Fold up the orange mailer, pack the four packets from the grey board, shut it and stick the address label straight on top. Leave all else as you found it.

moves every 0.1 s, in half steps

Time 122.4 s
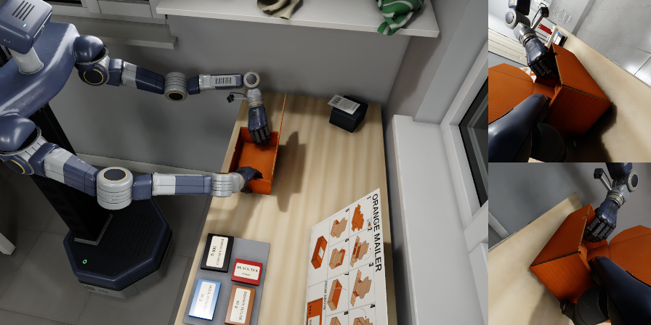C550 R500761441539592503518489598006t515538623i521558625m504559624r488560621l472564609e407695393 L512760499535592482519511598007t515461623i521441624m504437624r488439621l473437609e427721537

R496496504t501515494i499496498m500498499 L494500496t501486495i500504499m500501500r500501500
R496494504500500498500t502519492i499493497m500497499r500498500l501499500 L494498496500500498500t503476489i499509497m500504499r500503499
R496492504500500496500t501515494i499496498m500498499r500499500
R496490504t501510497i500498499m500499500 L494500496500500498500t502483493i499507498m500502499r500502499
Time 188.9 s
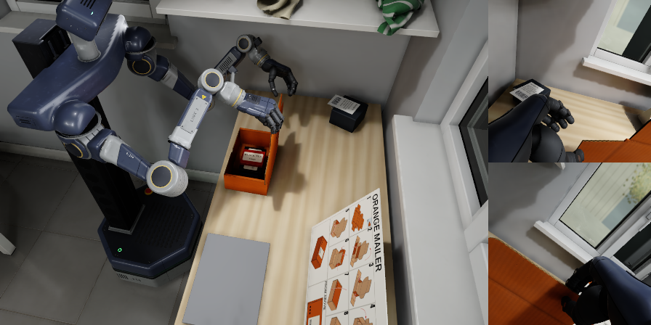C550 R518694453537592492590462480000t516543622i521557624m504558624r487558622l472559609e442695401 L532714517511559420401500487041t515481624i521425625m504425625r487424621l472422609e451745548

Rt502518492r501496498
Rt502518492i500489496r501495498l501498500
hold
Rm501496499r500496498
Rt502518492i499488496m501495499l501498499
hold
R494500500500500496500t502519491i499488495m500495498
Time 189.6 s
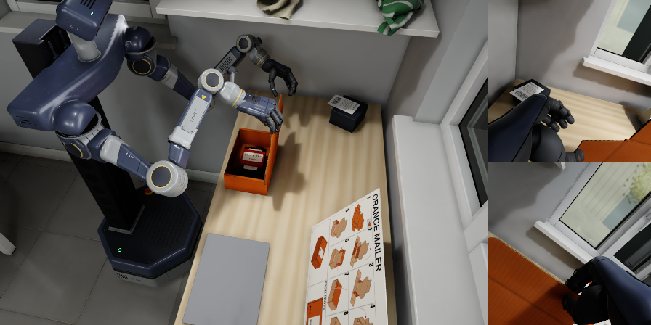C550 R518694453538592492590462480000t516544622i521556625m505557624r487558621l472557609e442695401 L532713517511559420401500487041t515481624i521425625m504425625r487424621l472422609e451745548

R480504504496502484500
R464510506492502472500t502520491i499487495m500494498l501500500
R460516506492500466500
R462522506492500464500
